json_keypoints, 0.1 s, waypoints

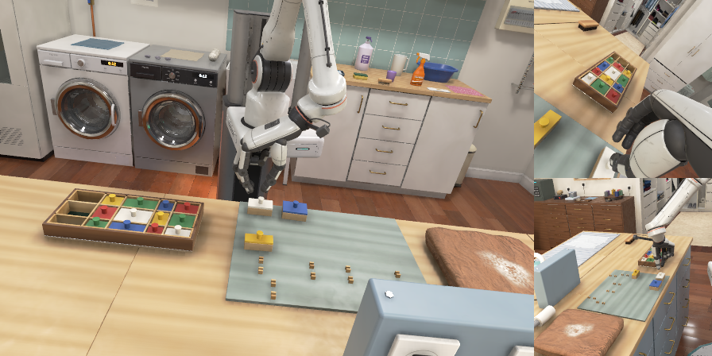R 447 -109 95, 1 -2 -100, -24 -97 2, 17, tips 21 48 176, 34 86 178, 9 85 177, -14 57 94, -30 55 84. Base. Camera 1259 -342 579, -84 26 -48, 23 96 12
{"arm": {"points": [446.4, -106.4, 214.9, 451.6, -91.2, 94.6, 442.9, -126.7, 95.3], "thumb": [20.8, 47.5, 176.3], "index": [33.7, 85.6, 178.0], "middle": [9.0, 85.2, 177.5], "ring": [-14.1, 56.7, 93.8], "little": [-30.3, 55.3, 84.4]}, "base": [0.0, 0.0, 0.000]}

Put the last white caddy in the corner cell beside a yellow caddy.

{"arm": {"points": [444.6, -88.7, 202.4, 449.1, -71.5, 82.4, 440.4, -106.8, 82.5], "thumb": [20.9, 47.3, 176.3], "index": [33.7, 86.5, 177.9], "middle": [9.0, 85.0, 177.5], "ring": [-14.2, 56.6, 93.6], "little": [-29.9, 55.3, 84.5]}, "base": [0.1, 0.3, 0.000]}
